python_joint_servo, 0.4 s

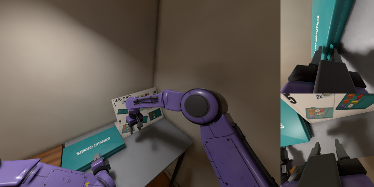R joints 133 2 28 79 -5 -70 32, 567 -95 921, 0 0 -100, 33 -95 1, 50. L joints 102 28 53 130 -110 -120 83, 473 137 853, 81 28 -51, -48 -17 -86, 36. Torso joints 682. Base. Camera 139 -22 1426, 85 -21 -47, -24 -97 0
right.servo_j([2.315, 0.027, 0.481, 1.381, -0.095, -1.224, 0.555])
right.gripper.move(0.050)
left.servo_j([1.787, 0.488, 0.918, 2.271, -1.915, -2.087, 1.451])
left.gripper.move(0.036)
torso.move(0.682)
base.move(0.000, 0.000, 0.000)

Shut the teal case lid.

right.servo_j([2.315, 0.027, 0.481, 1.379, -0.094, -1.226, 0.555])
left.servo_j([1.862, 0.594, 1.054, 2.335, -1.722, -1.937, 1.239])
